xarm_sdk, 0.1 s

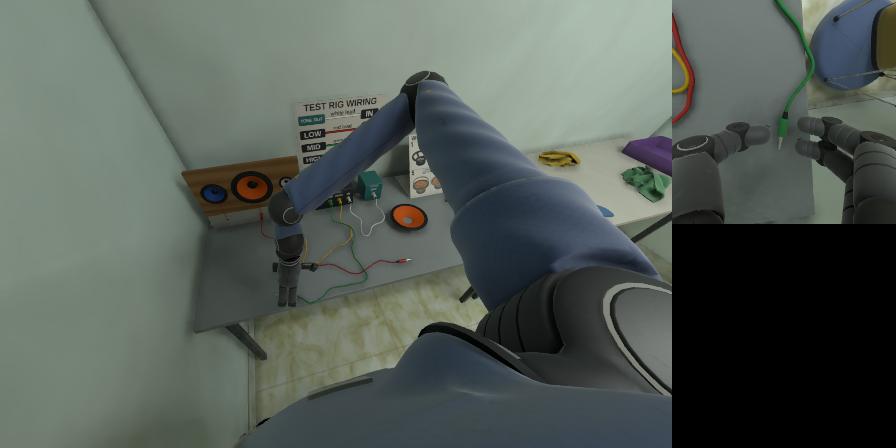R 516 -39 35, 0 16 -99, -92 38 6, 28, tips 0 -27 159, 15 24 160, -15 25 160. Base. Head -25 48. Camera 129 -38 770, 61 -28 -74, -42 -91 0
arm.set_servo_cartesian([516.1, -38.7, 34.7, 176.3, 8.5, -112.6])
arm.set_gripper_position(159)
arm.move_thumb(0.0, -26.5, 158.7)
arm.move_index(15.2, 24.4, 160.3)
arm.move_middle(-15.2, 24.6, 159.9)
base.move(0.0, 0.0, 0.0)
head.move(-24.7, 47.6)

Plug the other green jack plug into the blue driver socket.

arm.set_servo_cartesian([514.4, -39.1, 31.9, 176.1, 8.5, -112.2])
arm.set_gripper_position(161)
arm.move_thumb(0.0, -26.6, 158.6)
arm.move_index(15.2, 25.3, 160.3)
arm.move_middle(-15.2, 24.7, 160.0)
head.move(-24.6, 47.6)
